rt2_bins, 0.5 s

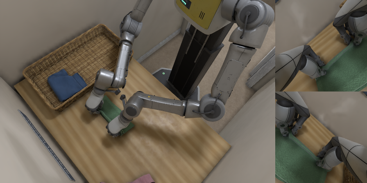R 680 1 19, -5 -2 -100, 96 26 -6, 3, tips 16 38 135, 25 56 136, 7 57 137, -12 53 131. L 662 148 20, -6 0 -100, -100 1 6, 3, tips 16 -36 136, 25 -55 136, 7 -55 137, -11 -51 132. Base. Camera 809 440 1089, -31 -34 -89, -80 60 6

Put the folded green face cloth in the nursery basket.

0 124 128 143 129 127 128 255 129 134 125 127 125 126 127 126 127 128 128 128 124 127 142 127 125 128 255 130 114 121 126 135 124 127 132 126 128 128 128 128 128 128
